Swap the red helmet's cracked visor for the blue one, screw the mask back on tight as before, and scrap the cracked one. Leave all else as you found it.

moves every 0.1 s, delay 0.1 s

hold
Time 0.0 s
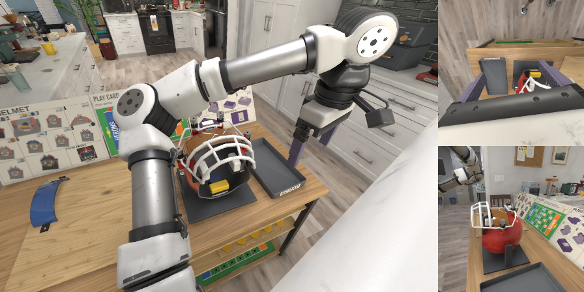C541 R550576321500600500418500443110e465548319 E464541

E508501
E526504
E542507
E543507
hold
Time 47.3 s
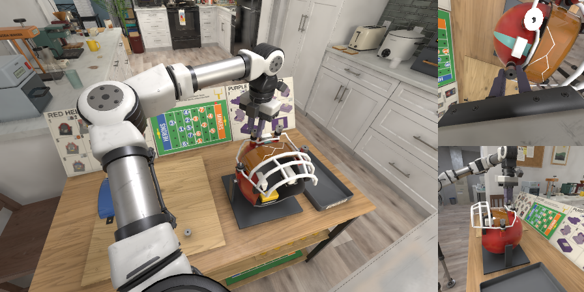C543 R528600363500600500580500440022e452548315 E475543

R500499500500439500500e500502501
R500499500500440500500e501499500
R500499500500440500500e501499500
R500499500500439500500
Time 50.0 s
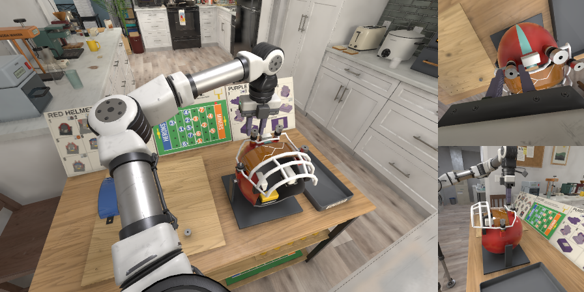C543 R528599363500600500600500501031e452556317 E475543

R500500500500560500500e499502500
R500500500500560500500
R500500500500560500500
R500500500500560500500e500500500
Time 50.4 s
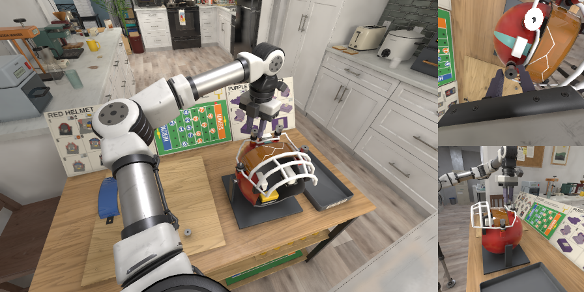C543 R528599363500600500566500425031e452558318 E475543

R500500500500560500500e501494499
R500500500500560500500
R500500500500561500500
R500500500500561500500e500496499
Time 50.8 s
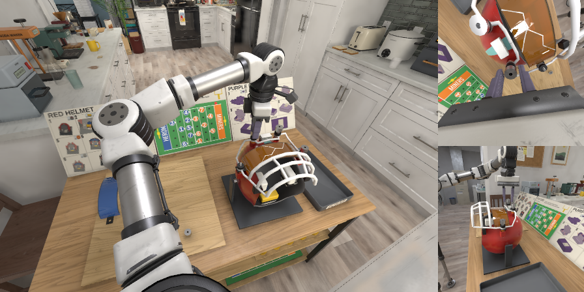C543 R528599363500600500486500401031e452558318 E475543

R500500500500560500500
R499499500500560500500
R500500500500560500500e500497499
R500501500500560501500
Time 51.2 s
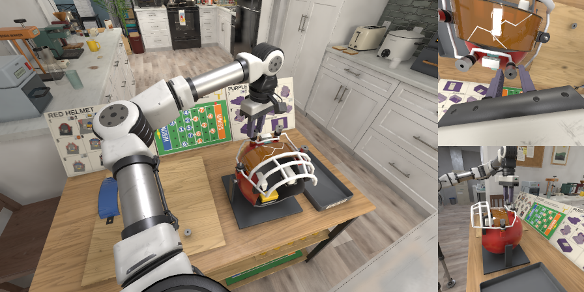C543 R528599363501600500415501447031e452559319 E475543

R500500500500560501500
R500500500500561500469
R500500500500561500500
R500501500500556500500
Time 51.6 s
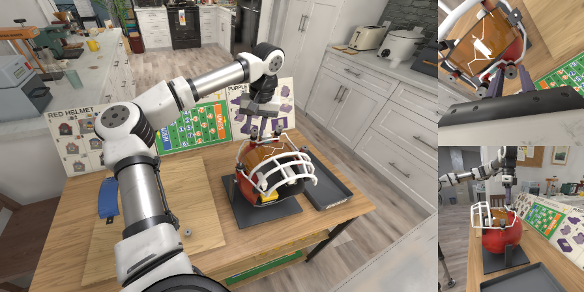C543 R528599363500600500405500530031e452560319 E475543

R500500500500536501500
hold
R500500500500503500500
hold
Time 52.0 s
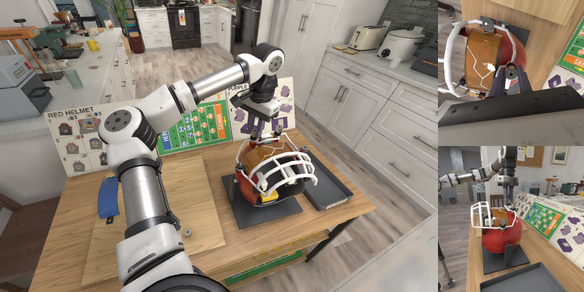C543 R528599363500600500433500575024e452563320 E475543

hold
hold
R500500500500476500500
R500500500500452500500
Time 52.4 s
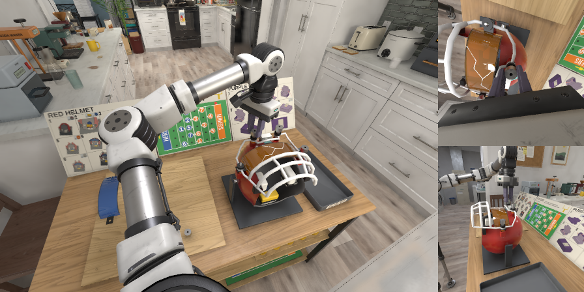C543 R528599363500600500432500574024e452563320 E475543

R500500500500440500500
R500500500500440500500
R500500500500439500500
R500500500500439500500
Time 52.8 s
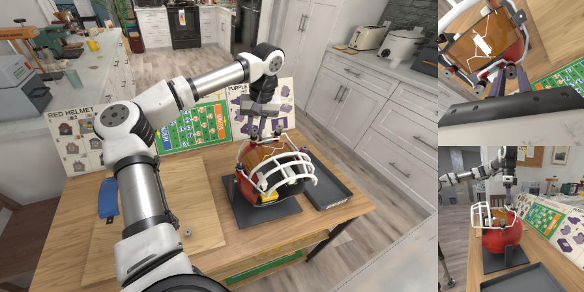C543 R528600363500600500401500487024e452558318 E475543

R500499500500440500500
R500499500500440500500
R499499500500440500500
R499499500500439500500
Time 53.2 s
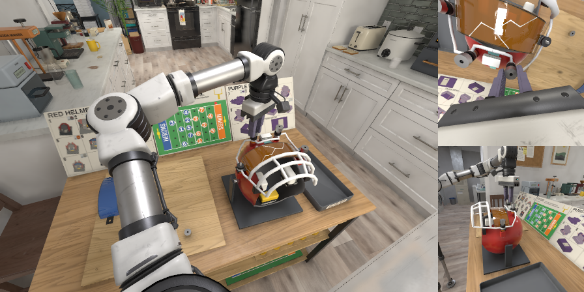C543 R528599363500600500436500423024e452554317 E475543

R499499500501439500500e501481493
R500499500501440500500e501489496
R500499500500440500500e500497499
R499499500500440500500e500500500
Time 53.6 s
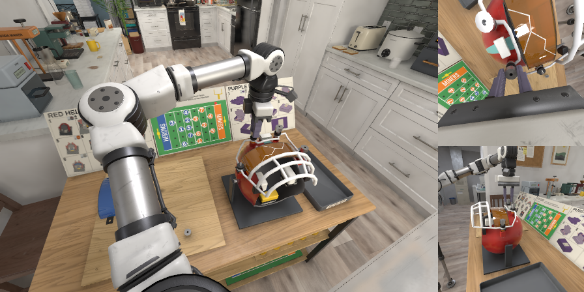C543 R528600363500600500517500402024e452548315 E475543

R499499500500440500500e499502500
R499499500500439500500
R499499499500439500500e500500500
R500499499500440500500e499501500
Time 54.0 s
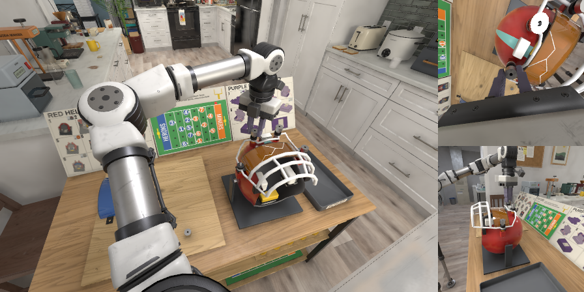C543 R528599363500600500586500450024e452548315 E475543

R500499499500440500500e500498499
R500499499500440500500e499501500
R500499499500439500500
R500499499500439500500e500502501
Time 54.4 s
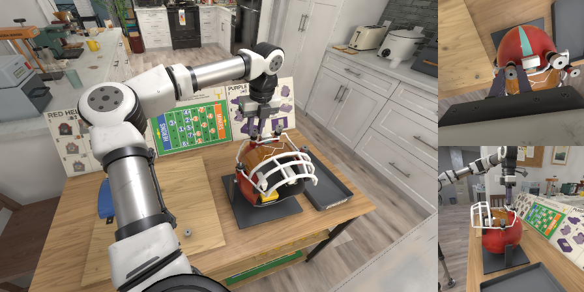C543 R528599363500600500595500533024e452548315 E475543

R500499499500440500500e500502501
R500499499500440500510e500500500
R500499499500440500508e500500500
R500499500500444500500
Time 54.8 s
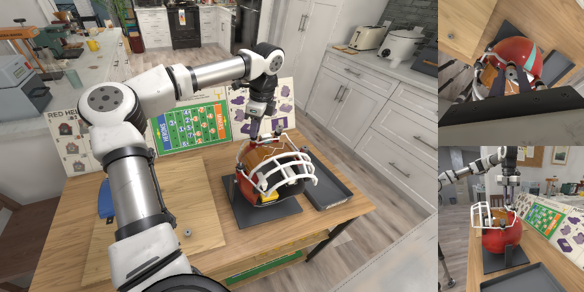C543 R528599363500600500536500593024e452548315 E475543

R500499500500464500500e500497499
R500499500500485500500
hold
hold
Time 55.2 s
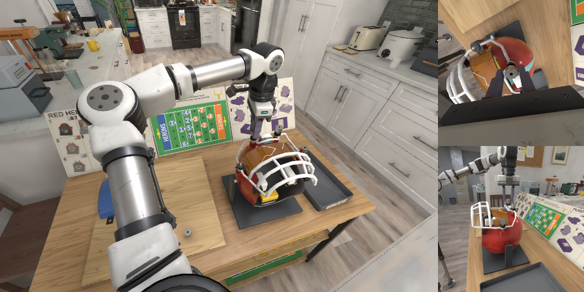C543 R528599363500600500494500600032e452547315 E475543

hold
hold
R500500500500524500500
R500500499500548500500
R500501499500560500500
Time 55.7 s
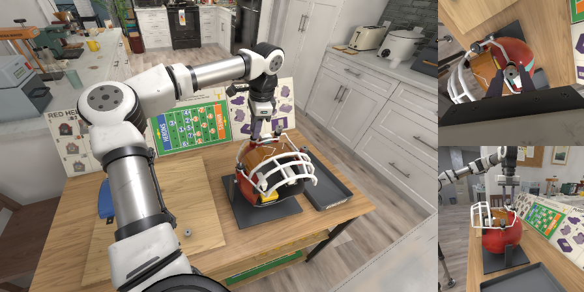C543 R528599363500600500505500600032e452548315 E475543

R501501500500560500500
R500500500500560500500e500517506
R500500500500560500500
R500500500500560500500
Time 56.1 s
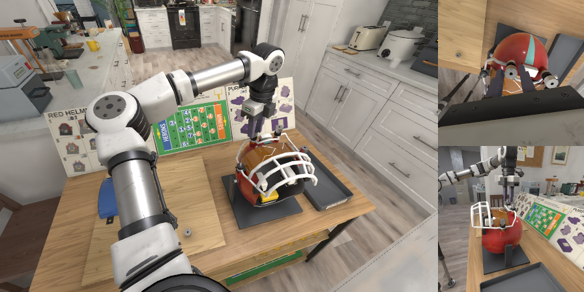C543 R528599363500600500585500553032e452556317 E475543

R500500500500561500500
R500500500500561500500e499502500
R500500500500560500500e500497499
R500500500500560500500
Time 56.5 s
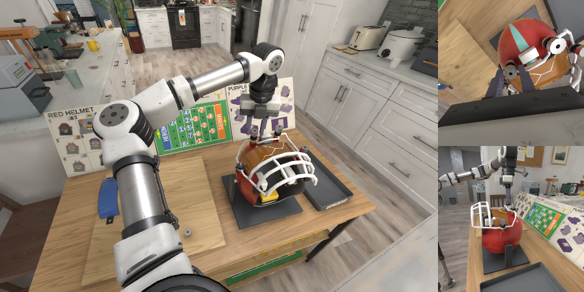C543 R528599363500600500598500479032e452558318 E475543

R500500500500560500500e500504501
R500500500500560500500e500497499
R499500500500560500500
R500500500500561500500
